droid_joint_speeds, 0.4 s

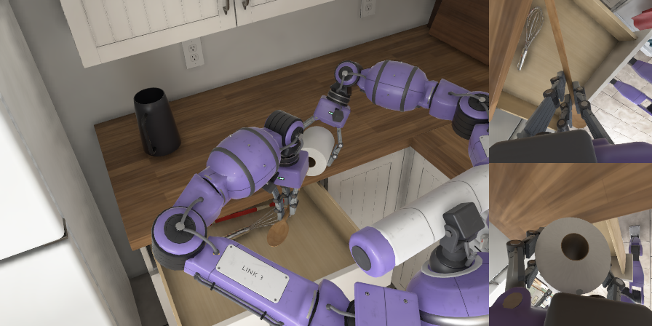R joints 132 60 -85 67 -46 81 -107, 704 -40 255, -13 54 -83, -65 -68 -34, 97. L joints 142 77 -83 113 -67 92 -158, 533 125 272, 2 -2 -100, -70 -71 0, 10. Torso joints 292. Camera -210 475 1119, 73 -24 -64, -39 -92 -10

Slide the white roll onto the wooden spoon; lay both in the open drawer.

[0.06, 0.06, -0.06, 0.42, -0.01, -0.26, 0.27, 0.26, 0.00, 0.00, 0.00, 0.00, 0.00, 0.00, 0.00, 1.00, -0.002]
